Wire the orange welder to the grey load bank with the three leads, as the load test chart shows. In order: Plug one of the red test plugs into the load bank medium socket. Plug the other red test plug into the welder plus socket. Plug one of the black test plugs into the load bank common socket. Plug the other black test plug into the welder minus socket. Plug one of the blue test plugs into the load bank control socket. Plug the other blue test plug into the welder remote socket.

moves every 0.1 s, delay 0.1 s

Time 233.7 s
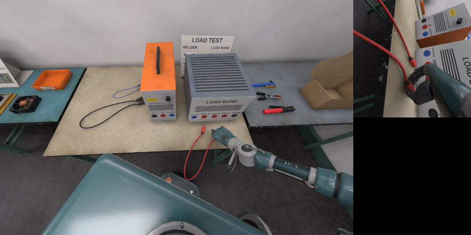C560 R559662315525582551418490556014t515533623i525562625m509562625r490542557l478541551e617572235 E524560

Rt500499500i500501500m500501500r500499501
Rt500499499i500502500m500502500
Rt500500499i500503500m500503500
Rt500499500i500503500m500503500
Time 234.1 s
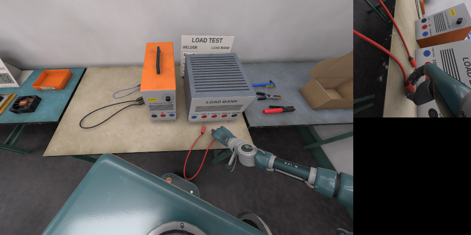C560 R559662315525582551418490556018t515530624i525563625m509563625r490541557l478541551e617572236 E524560

Rt500495500i499507500m500506500r500500502l501498502
R498499500t500495501i499507500m499504500r500501504l500498505
Rm498502500r500499505l500498505
Rt500499500i499500500l500500503
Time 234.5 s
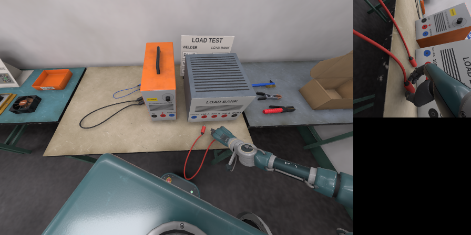C560 R559662315525582551418490556028t515526624i524569625m508568625r490541559l479540553e617572236 E524560

Ri500498500r500500502l501500502
Rt500501500r500500502
Rr500500502l500500502
Rr500500502l500500502
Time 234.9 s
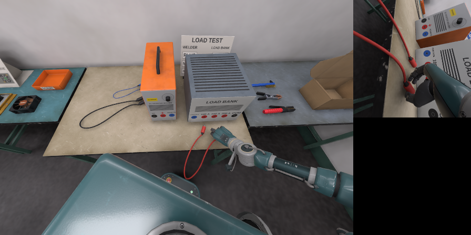C560 R559662315525582551418490556029t515525624i524569625m507569625r490541563l479539557e617572236 E524560

Rr500500502
R499500499l500500501
R499503498
R498506496
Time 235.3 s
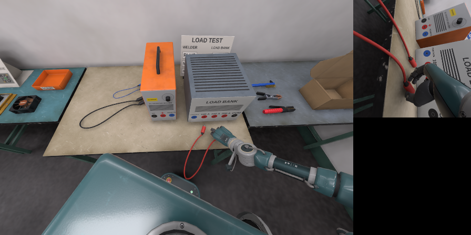C560 R559662315525582551418490556028t515525624i524569625m507569625r490540565l479539559e617572236 E524560

R498507495499500500500
R498507495
R499500500499500500500
hold
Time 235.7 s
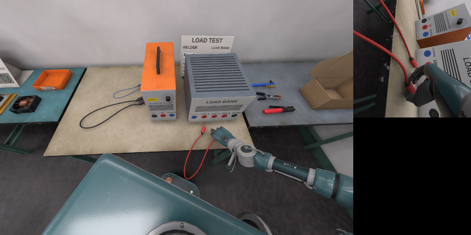C560 R559663315525582552418490556028t514526624i522569625m507569625r490540566l478539559e617574235 E524560

hold
hold
Ri501500501
hold
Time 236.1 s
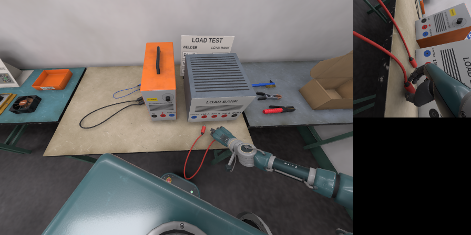C560 R559662315524582551418490556028t515525624i523568625m507569625r490540566l478539559e617573235 E524560

R500501499499500499500t500504500i500496500m500495500
R500502498i500494500
R500503498t500504500m500495500
Rt500504500i500493499m500495500
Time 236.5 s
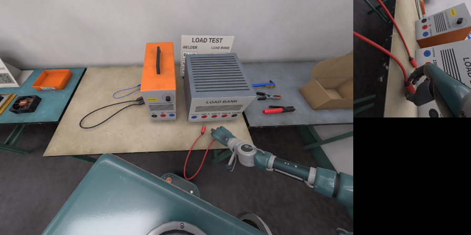C560 R559662315525582551418490556023t515528624i524567626m507565625r490540566l478539559e617573236 E524560

Rt500504500i500491499m500495500
Rt500499500m499500500
Ri500493500
Ri500491499
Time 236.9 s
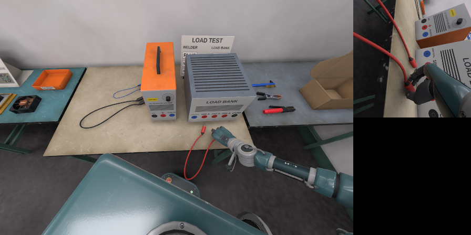C560 R559662315525582551418490556019t515529625i524563626m507562626r490540566l478539559e617573235 E524560

Rt502516496i499490496m500492497r500500499
Rt503531489i498483493m500485494r500500497l501500498
Rt506542480i496477489m499480491
Rt505540480r500500497l501501497
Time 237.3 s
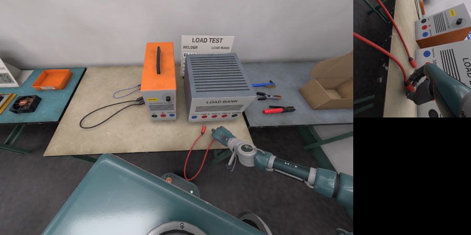C560 R559662315524582551418490556015t515531624i524561626m506560625r490540565l478539559e617573235 E524560

Ri497476489m499480490r500500497
Rt508538481l500500498
R499500500500500500500r500500497l500500498
hold
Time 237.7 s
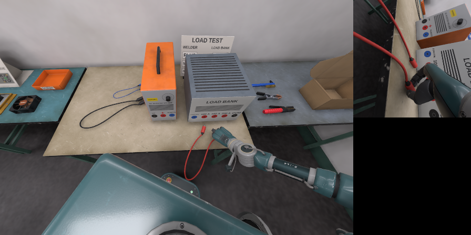C560 R559662315525582551417490556014t513532624i515561626m504560625r490540561l479540556e617573235 E524560

Rt505540480m500482491r500501497l500501498
hold
Ri503475489m502483491r499501498l500501498
hold
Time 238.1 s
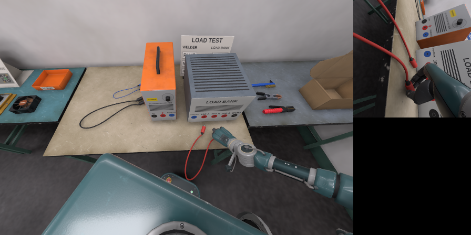C560 R558662315524582551417490555013t515531624i515561625m500557624r491541558l479541553e617573235 E524560

Rt503540479i501475489r499501499l500501498
Ri495480491m499481489
Rt503531487i495486495m498484492
Rt503510498i499495499m498493498l500500501
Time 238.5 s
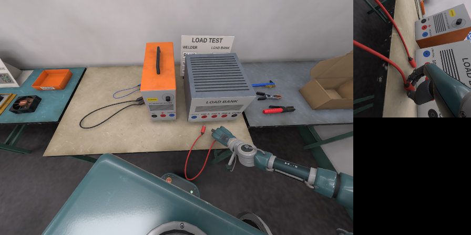C560 R559662315525582552418490556013t511532624i526559625m508562625r490542557l478542551e617573235 E524560

Rt504498501i501500500m499499500r500499500
Rt503498501i502501500m499500500
Rt502499500i501503500m500502500
Rt501500499i501504500m500503500
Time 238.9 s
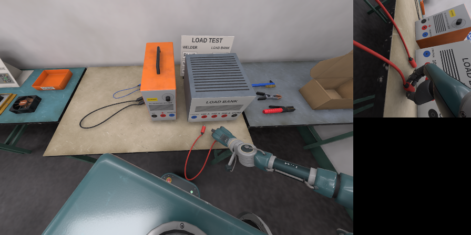C560 R559662315524582552418490556017t512528625i525559626m507561625r490541557l478542552e617573235 E524560

Rt501497499i501509500m500506500r500500502l500499501
Rt502496499i501512500m500507500l501498503
Ri500512501m499504500r500499506l501498505
Rt501499500i499511501r500499504
